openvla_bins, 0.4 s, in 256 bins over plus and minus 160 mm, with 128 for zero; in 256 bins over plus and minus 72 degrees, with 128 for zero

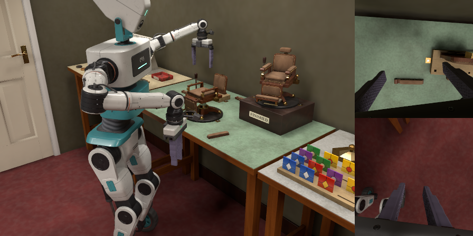R -3 168 1368, 4 91 40, -38 39 -84, 40. L 164 -352 2213, 4 91 40, 75 24 -62, 126. Base. Camera 753, -4 -92 -40

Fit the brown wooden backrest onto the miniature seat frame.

128 128 128 128 128 128 80 127 128 128 128 128 128 250 128 128 110
